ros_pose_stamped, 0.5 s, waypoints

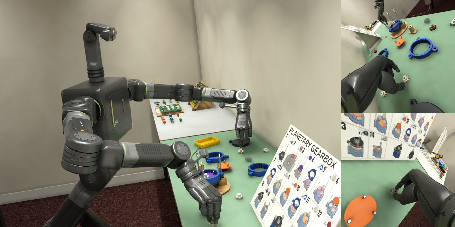R 487 -354 38, 4 -3 -100, 83 -55 5, 3, tips 15 32 125, 16 55 126, 7 45 65, -10 42 57, -22 41 52. L 535 276 47, 0 -6 -100, 3 100 -6, 20, tips 15 -23 124, 15 -71 125, 6 -43 74, -10 -40 66, -21 -39 59. Base. Camera 669 -1317 628, -26 93 -24, 96 24 -12
right_pose: {position: {x: 0.4869, y: -0.3540, z: 0.0376}, orientation: {x: 0.881, y: 0.472, z: 0.012, w: 0.024}}
right_gripper: {position: 0.0028}
right_thumb: {thumb_x: 0.0151, thumb_y: 0.0322, thumb_z: 0.1247}
right_index: {index_x: 0.0159, index_y: 0.0555, index_z: 0.1265}
right_middle: {middle_x: 0.0067, middle_y: 0.0446, middle_z: 0.0648}
right_ring: {ring_x: -0.0097, ring_y: 0.0420, ring_z: 0.0573}
right_little: {little_x: -0.0217, little_y: 0.0412, little_z: 0.0525}
left_pose: {position: {x: 0.5350, y: 0.2764, z: 0.0465}, orientation: {x: -0.014, y: -0.999, z: 0.029, w: 0.001}}
left_gripper: {position: 0.0197}
left_thumb: {thumb_x: 0.0155, thumb_y: -0.0225, thumb_z: 0.1245}
left_index: {index_x: 0.0153, index_y: -0.0712, index_z: 0.1254}
left_middle: {middle_x: 0.0062, middle_y: -0.0431, middle_z: 0.0741}
left_ring: {ring_x: -0.0096, ring_y: -0.0402, ring_z: 0.0660}
left_little: {little_x: -0.0214, little_y: -0.0386, little_z: 0.0591}
base: {forward: 0.0000, left: 0.0000, turn_left: 0.000}

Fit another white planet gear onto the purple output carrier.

right_pose: {position: {x: 0.5007, y: -0.1710, z: 0.1056}, orientation: {x: 0.857, y: 0.515, z: 0.012, w: 0.023}}
right_gripper: {position: 0.0000}
right_thumb: {thumb_x: 0.0161, thumb_y: 0.0407, thumb_z: 0.1226}
right_index: {index_x: 0.0173, index_y: 0.0465, index_z: 0.1234}
right_ring: {ring_x: -0.0098, ring_y: 0.0418, ring_z: 0.0574}
right_little: {little_x: -0.0212, little_y: 0.0407, little_z: 0.0528}
left_pose: {position: {x: 0.5350, y: 0.2771, z: 0.0463}, orientation: {x: -0.014, y: -0.999, z: 0.030, w: 0.001}}
left_gripper: {position: 0.0195}
left_thumb: {thumb_x: 0.0154, thumb_y: -0.0226, thumb_z: 0.1245}
left_index: {index_x: 0.0152, index_y: -0.0707, index_z: 0.1253}
left_middle: {middle_x: 0.0061, middle_y: -0.0431, middle_z: 0.0742}
left_ring: {ring_x: -0.0097, ring_y: -0.0404, ring_z: 0.0653}
left_little: {little_x: -0.0212, little_y: -0.0386, little_z: 0.0591}
base: {forward: -0.0001, left: -0.0001, turn_left: 0.000}
